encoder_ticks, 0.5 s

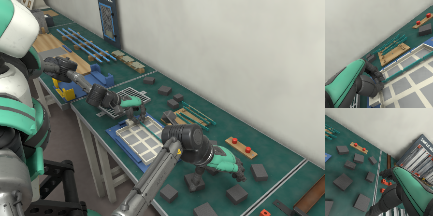R joints 91 84 -80 122 66 -63 42, 497 -316 142, 0 0 -100, 100 1 0, 96, tips 15 -12 123, 21 106 124, 4 106 125, -13 107 122, -28 104 102. L joints 54 47 -72 135 6 -98 88, 442 113 47, 23 2 -97, -94 -25 -23, 0, tips 15 -39 124, 23 -53 125, 6 -53 124, -10 -42 56, -22 -41 51. Torso joints 214. Base. Camera 215 -658 670, 32 75 -58, 92 -40 -2
3083,3005,1138,3433,2804,1329,2530,96,15,-12,123,21,106,124,4,106,125,-13,107,122,-28,104,102,2661,2585,1230,3585,2121,938,3054,0,15,-39,124,23,-53,125,6,-53,124,-10,-42,56,-22,-41,51,214,0,0,2048

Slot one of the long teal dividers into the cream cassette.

3083,3005,1138,3433,2804,1329,2530,96,15,-12,123,21,106,124,4,106,125,-13,107,122,-28,104,102,2650,2584,1222,3571,2109,955,3058,0,16,-46,121,22,-48,123,6,-50,123,-10,-41,57,-21,-40,52,214,0,0,2048
